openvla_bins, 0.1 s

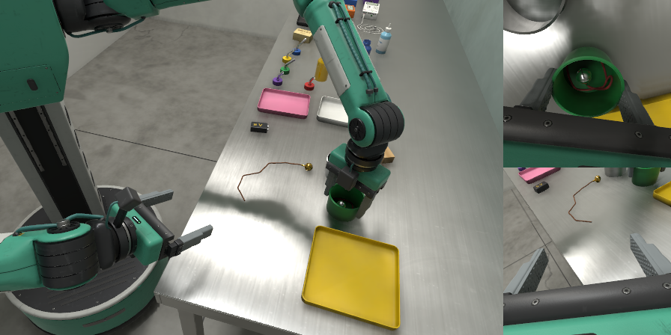R -122 84 627, 62 -18 76, 72 52 -46, 104. L 202 72 742, -7 71 70, 70 54 -47, 73. Camera 597, 6 -71 -71

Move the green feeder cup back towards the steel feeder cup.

128 128 128 128 128 128 241 128 128 128 128 128 128 232
